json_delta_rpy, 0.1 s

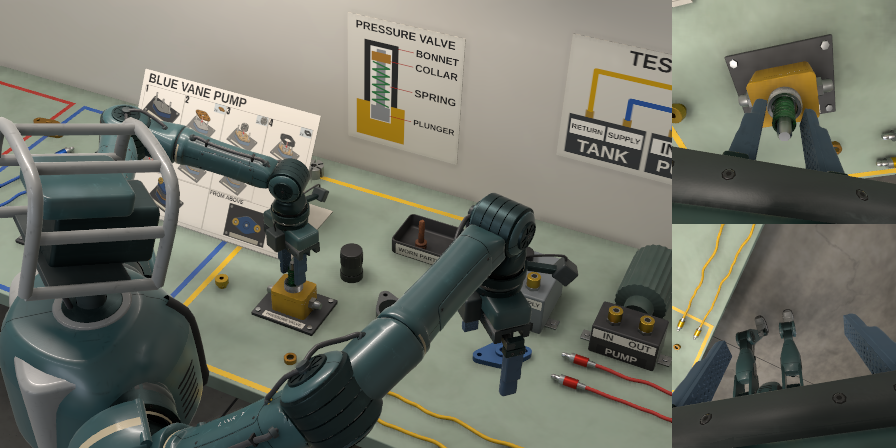R 504 -202 402, 0 0 -100, 0 -100 0, 110. L 389 385 92, -1 0 -100, 36 -93 0, 36. Base. Camera 48 -1073 1363, 22 76 -61, 96 -29 -1

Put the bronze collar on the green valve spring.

{"left": {"position": {"x": 0.0, "y": 0.1, "z": 4.3}}}
